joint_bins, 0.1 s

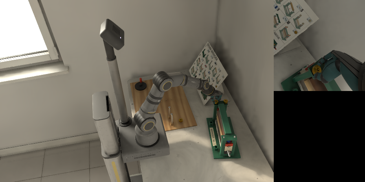R joints -18 23 2 105 -29 18 38, 537 166 936, 0 0 -100, 99 13 0, 9, tips 6 24 103, 15 54 105, 5 37 52. Torso joints 540. Base. Camera 13 -1085 2283, 2 74 -67, 98 -13 -12

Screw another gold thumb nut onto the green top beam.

123 128 123 128 125 129 136 0 128 128 128 128 128 128 128 128 128 128 128 128 128
